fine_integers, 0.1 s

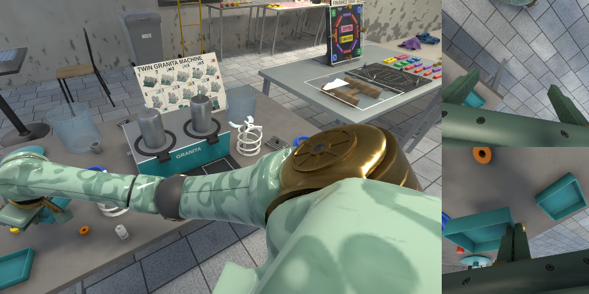R 699 -107 91, 46 15 -88, -33 94 -1, 1. L 443 140 245, 0 0 -100, 0 100 0, 110. Base. Head -63 41. Camera 155 -75 574, 34 -67 -66, -89 -45 0
69878,-10744,9069,-4504,26015,975,125,44255,13965,24505,13,-31401,5,11000,0,0,0,-10998,7201

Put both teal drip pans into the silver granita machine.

68860,-11482,13797,-3934,26104,828,0,44234,13962,24517,13,-31413,2,11000,0,0,0,-10996,7201
